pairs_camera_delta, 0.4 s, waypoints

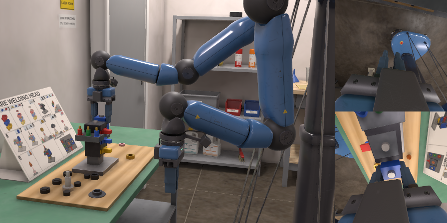R -251 30 1510, -3 98 21, -97 -7 22, 43. L 10 204 1079, -2 98 21, 24 -20 95, 18. Base. Camera 1395, 3 -98 -21

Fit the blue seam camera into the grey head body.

R: position x=+0 y=+5 z=+1 rotation rx=+0.0 ry=+0.0 rz=+0.1 grip=-10 | L: position x=+0 y=+0 z=+0 | base forward=+0 left=+0 turn_left=+0.0
